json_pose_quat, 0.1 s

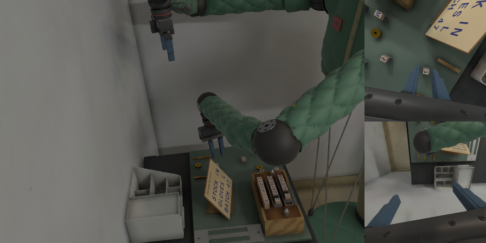R 746 -133 527, 0 0 -100, 0 100 0, 110. L 623 -67 100, -3 22 -97, 100 8 -1, 25. Camera 904 1076 961, -12 -85 -51, -97 21 -13
{"right": {"position": [0.746, -0.133, 0.527], "rotation": [0.001, 0.000, -1.000, 0.000], "gripper": 0.110}, "left": {"position": [0.623, -0.067, 0.100], "rotation": [0.085, -0.674, -0.730, -0.073], "gripper": 0.025}}

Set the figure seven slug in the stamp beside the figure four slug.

{"right": {"position": [0.746, -0.133, 0.528]}, "left": {"position": [0.630, -0.083, 0.076], "rotation": [0.081, -0.670, -0.735, -0.072]}}
